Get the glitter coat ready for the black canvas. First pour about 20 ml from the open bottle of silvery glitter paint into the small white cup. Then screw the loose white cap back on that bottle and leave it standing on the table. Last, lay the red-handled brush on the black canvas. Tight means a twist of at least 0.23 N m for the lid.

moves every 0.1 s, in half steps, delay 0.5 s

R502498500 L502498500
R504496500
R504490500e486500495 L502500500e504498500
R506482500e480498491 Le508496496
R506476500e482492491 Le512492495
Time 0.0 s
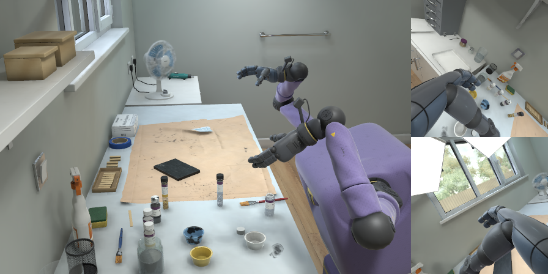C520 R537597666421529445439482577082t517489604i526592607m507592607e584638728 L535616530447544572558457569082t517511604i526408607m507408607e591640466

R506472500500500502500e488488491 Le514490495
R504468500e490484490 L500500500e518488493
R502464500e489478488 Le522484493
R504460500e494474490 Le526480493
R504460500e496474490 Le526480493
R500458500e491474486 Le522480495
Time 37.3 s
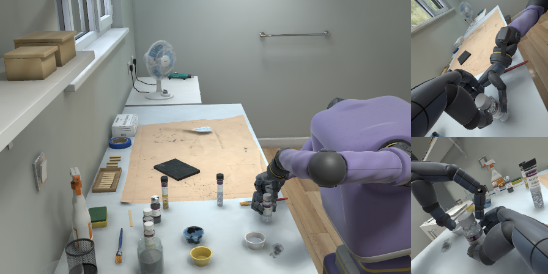C520 R547695586514538408401496484026t517518605i526559606m507560606e602697693 L548682585500600500561500421040t517487606i526432606m507432606e570614496

L500498498500388500500e472510595
R502498500 L502498498500384500500e478510597
L504498500500386500500e488492595
L504498500500420502500e497482564
L502494498500466502500
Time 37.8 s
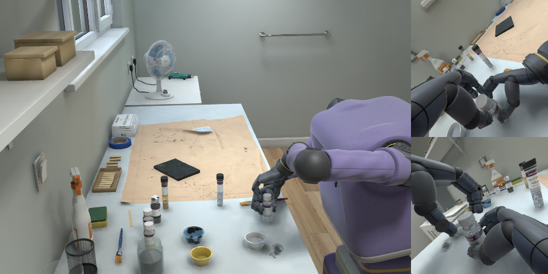C520 R547695586514538408401496484026t517518605i526559606m507560606e602698693 L547682586500600500599500489040t517487606i526432606m507432606e564617507

L502498496500492500500
L500498498
hold
hold
hold
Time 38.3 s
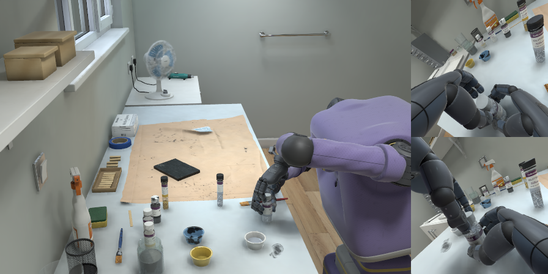C520 R547695586514538408401496484026t517518605i526559606m507560606e602697693 L547682586500600500571500570040t517487606i526432606m507432606e560617531

hold
hold
L502498498500490500500t500495500i500505500m500505500
L502498498500482500500e500494510
L502498500500488500500t500495500i500505500m500505500
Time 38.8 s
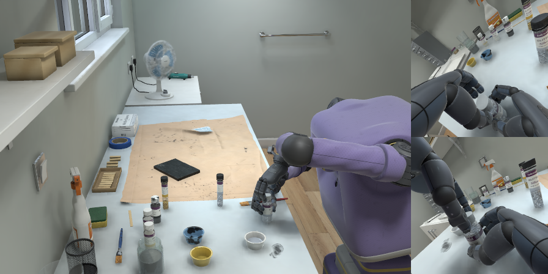C520 R547695586514538408401496484026t517518605i526559606m507560606e603697693 L547682585500600500570500571040t517487606i526432606m507432606e560617531

Lt500496500i500505500m500505500
Lt500496500i500505500m500505500
Lt500501500i500505500m500505500
Li500505500m500505500
Li500505500m500505500
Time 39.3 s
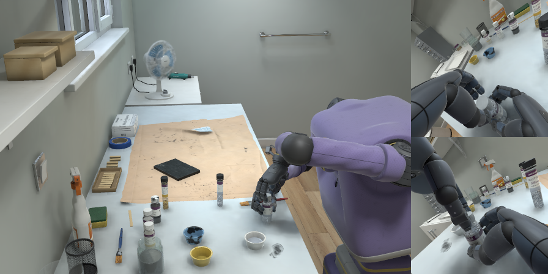C520 R547696586514538408401496484026t518518605i526559606m507560606e603697693 L547682585500600500565500576032t517484606i526436606m507436606e560616532

Li500499500m500505500
Li500499500m500505500
Lm500505500
hold
Lm500506500
